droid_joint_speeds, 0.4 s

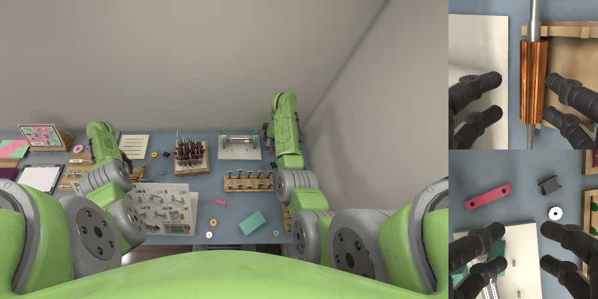R joints 2 11 28 57 135 127 -42, 537 -214 133, -8 0 -100, -99 10 8, 32, tips 19 -24 146, 18 24 147, -18 24 146, -18 -24 146. L joints 34 17 35 24 130 114 -71, 395 471 69, -37 0 -93, 93 -1 -37, 40, tips 18 28 147, 18 -28 147, -18 -28 146, -18 28 147. Torso joints 848. Base. Head 0 62. Camera 99 1 895, 47 0 -88, 0 -100 0

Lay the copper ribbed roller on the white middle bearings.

[0.16, -0.28, -0.27, 0.47, 0.27, -0.41, 1.76, 0.75, 0.000, 0.000, 0.000, 0.000, 0.000, 0.000, 0.000, 0.000, 0.000, 0.000, 0.000, 0.000, 0.00, 0.00, 0.00, 0.00, 0.00, 0.00, 0.00, 0.68, 0.000, 0.000, 0.000, 0.000, 0.000, 0.000, 0.000, 0.000, 0.000, 0.000, 0.000, 0.000, 0.000, 0.000, 0.000, 0.000, 0.00, 0.00]
